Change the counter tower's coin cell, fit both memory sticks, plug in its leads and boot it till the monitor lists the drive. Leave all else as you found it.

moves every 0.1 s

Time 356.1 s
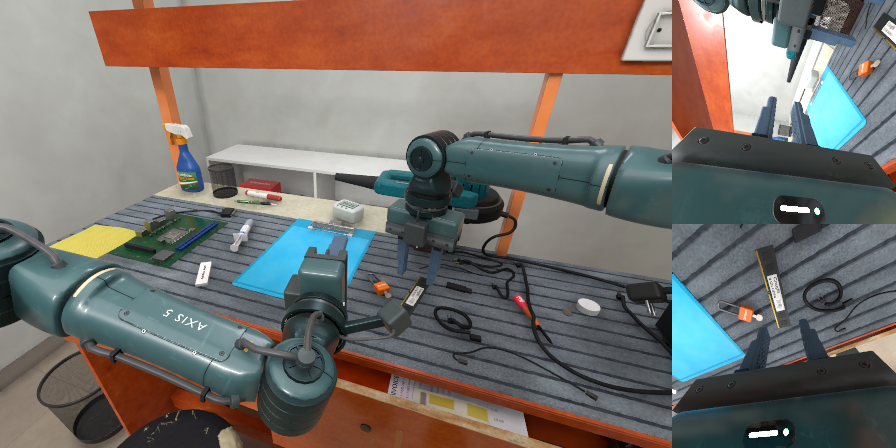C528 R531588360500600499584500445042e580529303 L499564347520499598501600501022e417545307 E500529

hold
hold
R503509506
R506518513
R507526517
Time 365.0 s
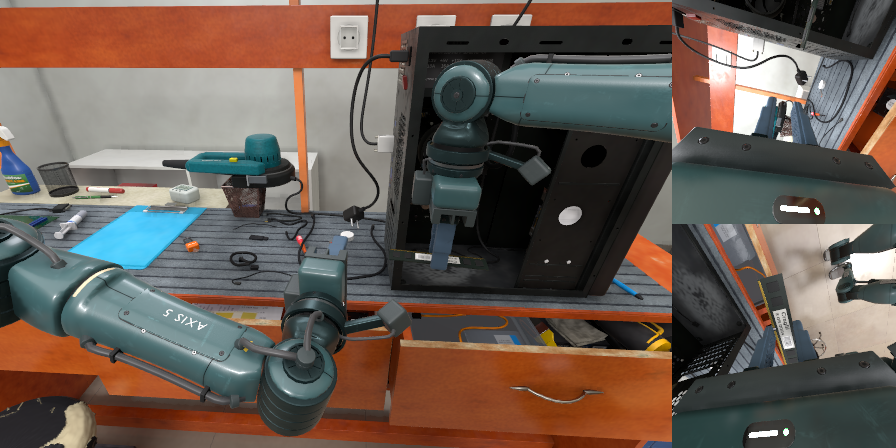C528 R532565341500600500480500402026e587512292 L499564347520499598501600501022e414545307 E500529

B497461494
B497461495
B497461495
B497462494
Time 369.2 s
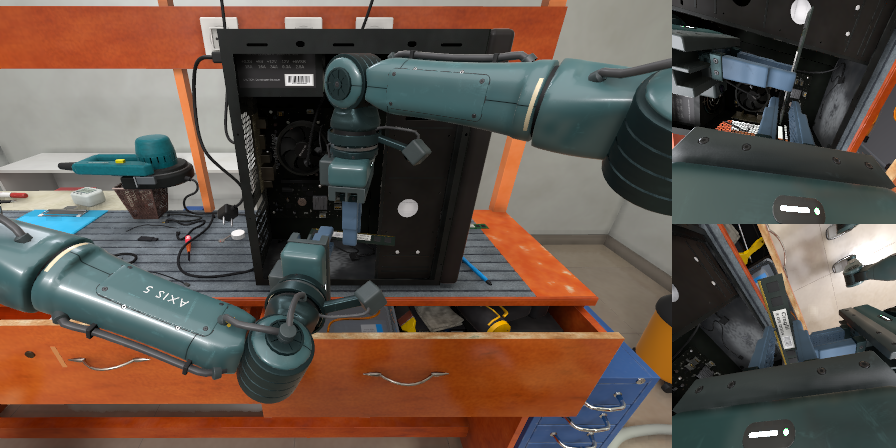C528 R502564353500600500480500402026e557514302 L494563353520498598501600501016e413536305 E500529

hold
hold
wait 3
L501500499
hold
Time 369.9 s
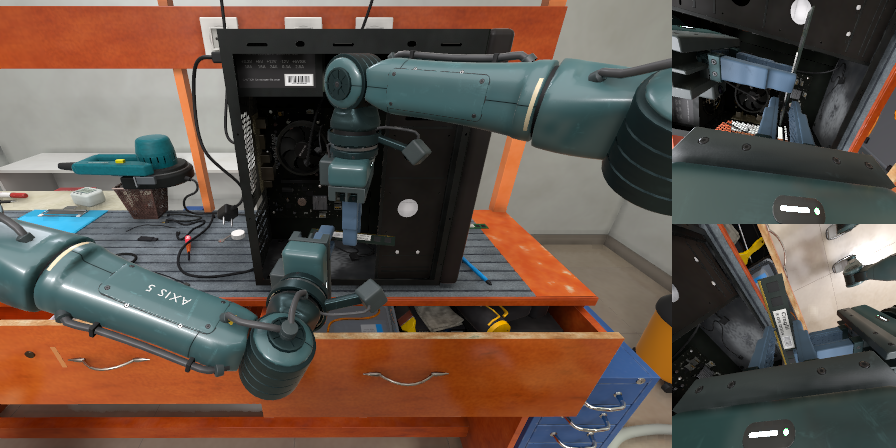C528 R502564353500600500480500402026e557514302 L494563353521498598501600501016e413536305 E500529

hold
hold
L500500500500500500484
hold
hold
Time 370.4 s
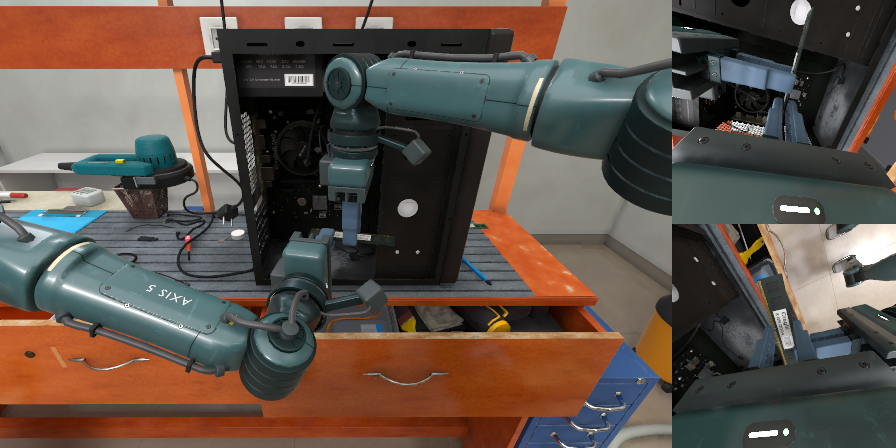C528 R502564353500600500480500402026e557514302 L494563353520499598501600501004e413536305 E500529

hold
hold
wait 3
L500498500
hold
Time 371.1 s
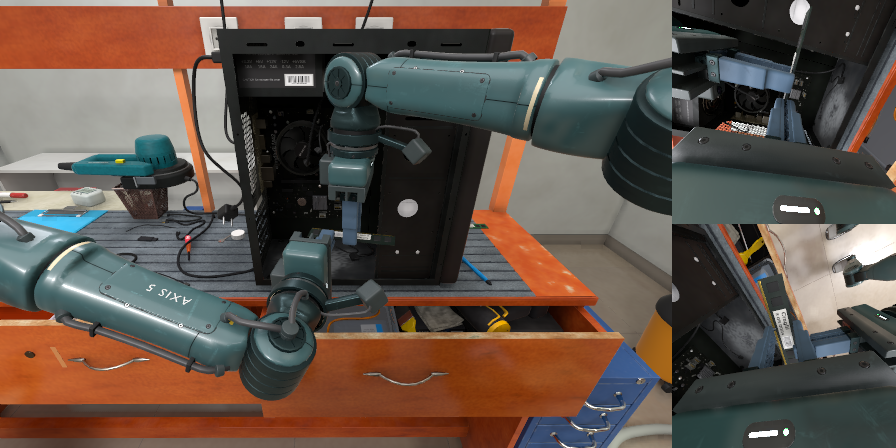C528 R502564353500600500480500402026e557514302 L494563353520499598501600501002e413536305 E500529

hold
hold
R500502500500500500516
hold
hold
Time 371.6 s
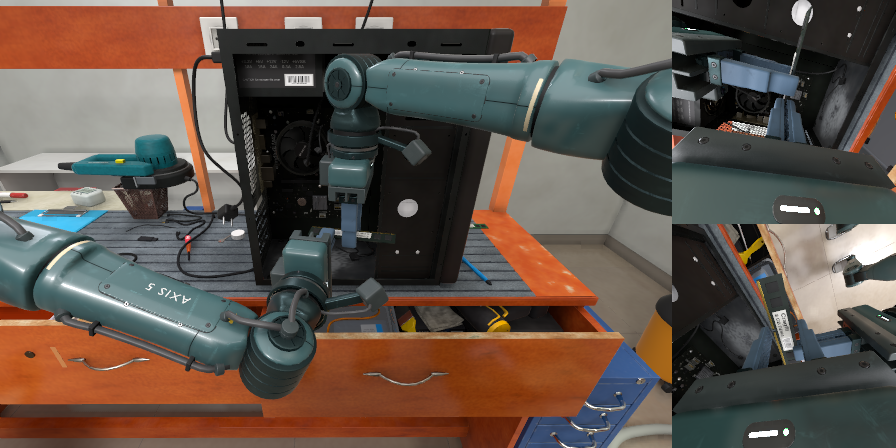C528 R502564353500600500480500402041e557514302 L494563353521498598501600502002e413536305 E500529

hold
hold
hold
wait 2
R502491500
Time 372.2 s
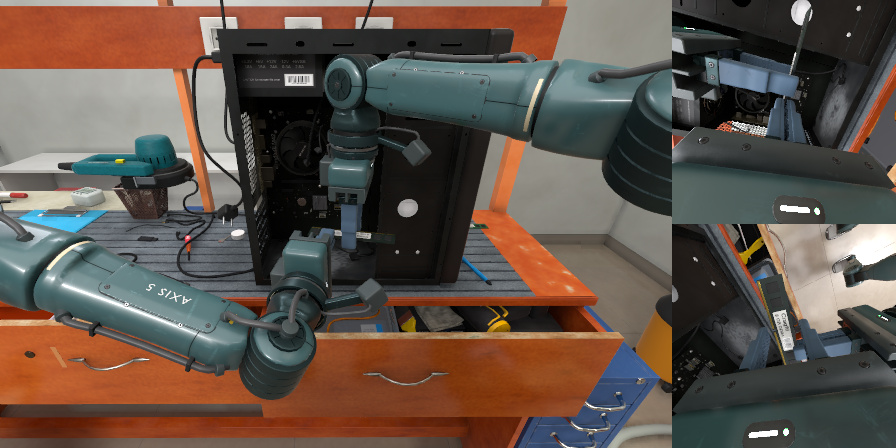C528 R502564353500600500480500402042e557514302 L494563353520498598501600501002e413536305 E500529

R504481500501500500518
R508470500504498500500 L500500500
R512462500509496500500 L500500500500500499500
R514465499516494500500 L500498500499500495500
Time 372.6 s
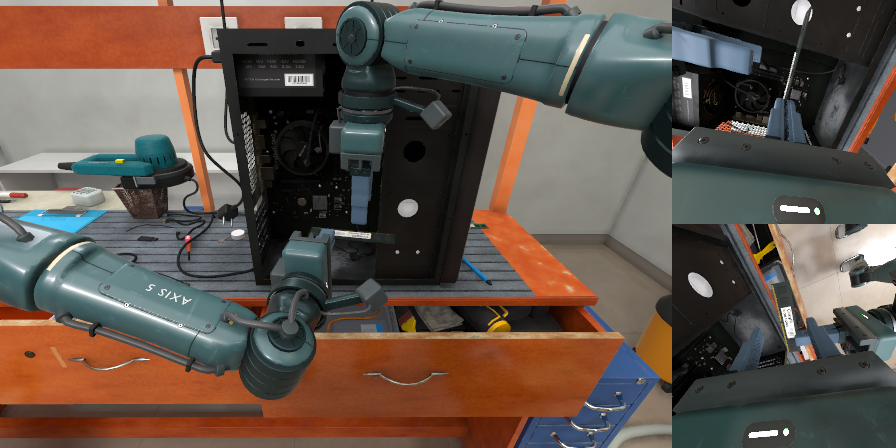C528 R506550353500599510484510402060e560509299 L494563353520498598503600501002e413536305 E500529

R514473499522491500500e534477478 L500495500498500489500
R515476499526489500500 L500491500496501481500
R516474498528488499500 L500489501495500473500
R515474498527488500500 L501489503495499470500
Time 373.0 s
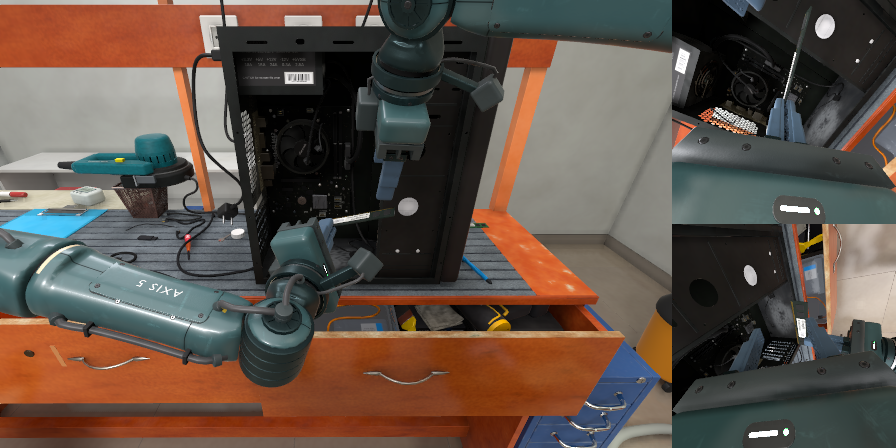C528 R513538353495588548500548412060e577500289 L494558354520498598535594495002e410540304 E500529

R513476498525489500500 L501491507496498470500
R509475499525490500500e531495478 L501493510497497470500
R502473500525490501510e523496480 L501495511497496470500
R486468504525492502500 L501495512497496469500
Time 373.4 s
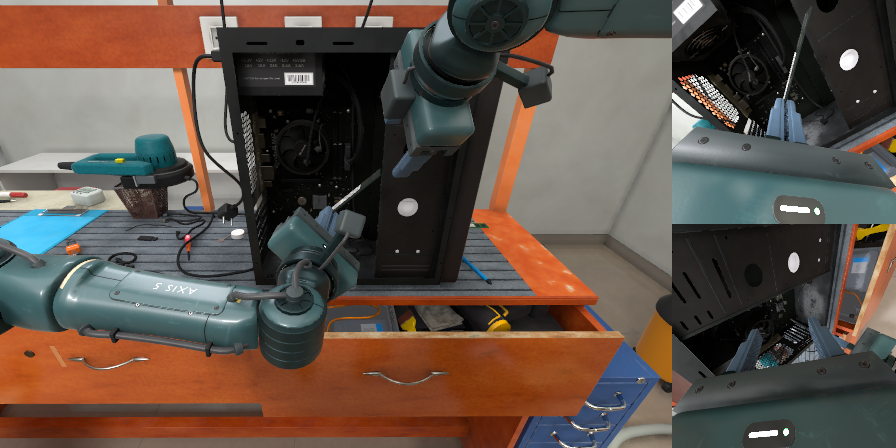C528 R515526353485563576511578438070e591498279 L495555358514496599573568492002e411548305 E500529

R470464509525495504500 L501495512497496469500
R460463511525496505500 L500495512497495470500
R458463511524496506500 L501496512497495470500
R458463511523497506500 L502496513497496470500
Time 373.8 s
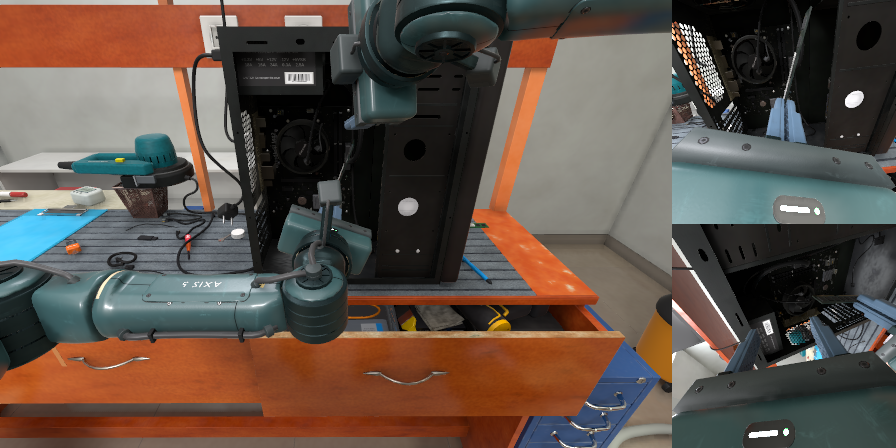C528 R498510357476530592507595470070e584495281 L495553364505497600596527496002e416557306 E500529

R459465511522497506496e470494510 L501496515498497473500
R461468513521497505500e471497511 L500497522499498480500
R468473517517498504496e473502513 L501498530500499487500
R478484523511498503500e478506513 L501499538501500493500
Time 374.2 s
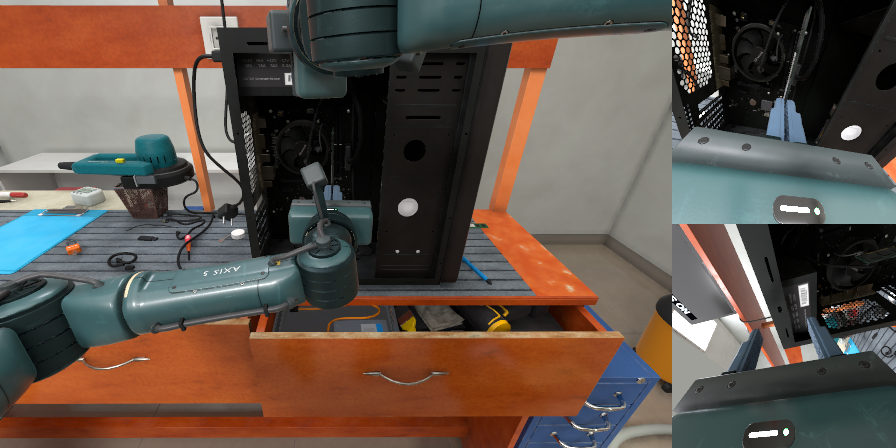C528 R482497364471502596500600498064e571494286 L496552375501497600600500499002e421562306 E500529

R488494527505499501496 L501499543502501498500
R494499530 L501498544502502500500
R495500529 L501498541502502501500
R496500522 L500499533
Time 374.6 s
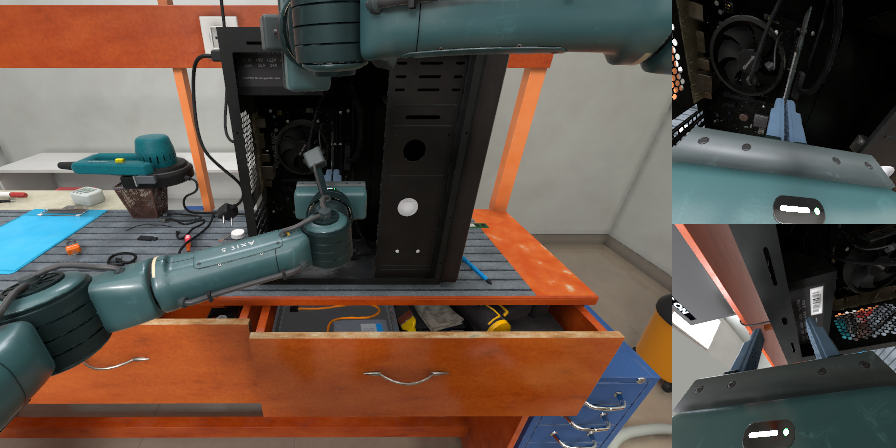C528 R479497376471500596500600500060e564497291 L496552393503495600600499497002e425561307 E500529

R498500513 L500499522501501501500
R499499506 L500498511
hold
R500500500
hold
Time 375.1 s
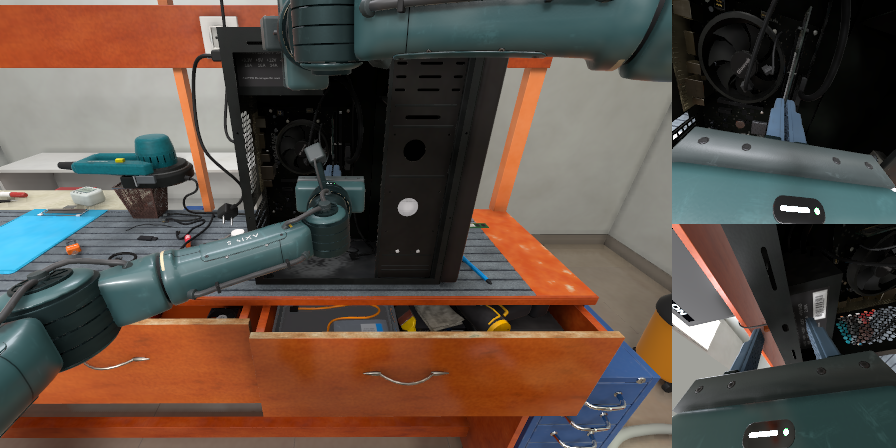C528 R479497379471500596500600500060e562499292 L496551397504494600600499496002e427560308 E500529

hold
hold
L500501500
hold
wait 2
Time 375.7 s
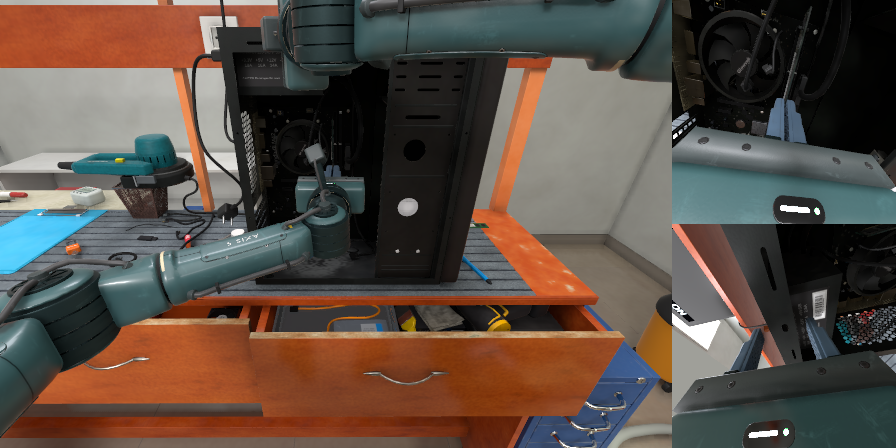C528 R479497379471500596500600500060e562499292 L496551397503494600600499496002e427560308 E500529

R500500500500500500460 L501500507501500500500
R500500500500500500460 L501500515502500500500
R500500500500500500460 L500501518502500500500
R500500500500500500460 L500501517502500500500
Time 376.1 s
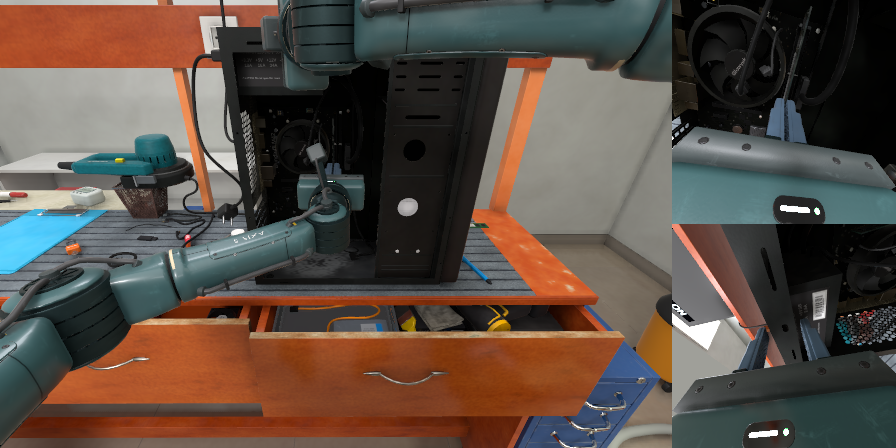C528 R479497379471500596500600500041e562499292 L496552403503492600600499497002e430560308 E500529

R500500500500500500460 L500500514
L500500511501500500500
L500500507
L500500505
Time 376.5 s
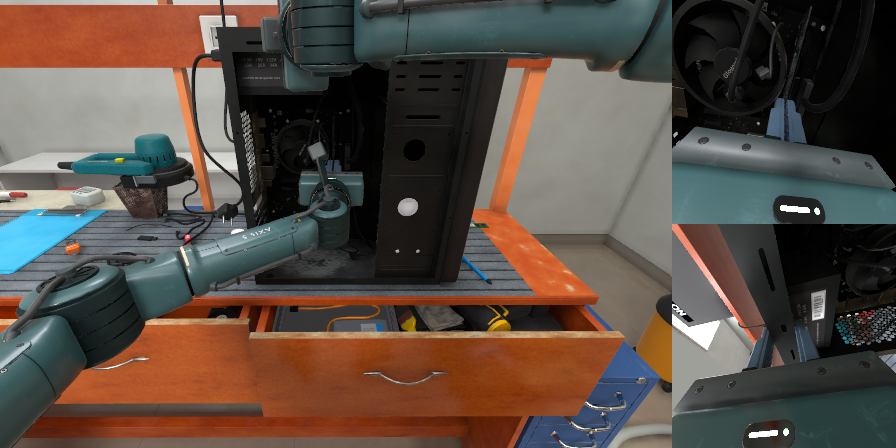C528 R479497378471500596500600500030e562499292 L496552408503490599600499497002e433560308 E500529

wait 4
R500498500
R501497500
hold
hold
hold
L499500500
hold
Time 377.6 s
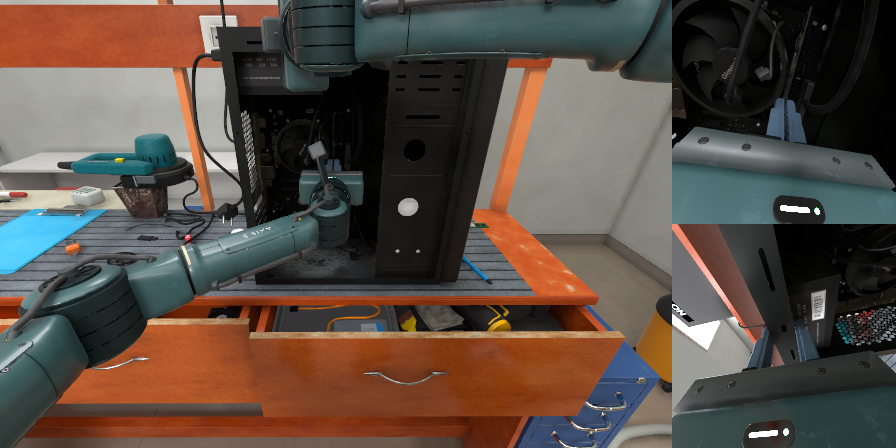C528 R479497378471500596500600500030e562499292 L496552408503490599600499497002e434560308 E500529

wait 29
L501499499
hold
L502499500
L502499500
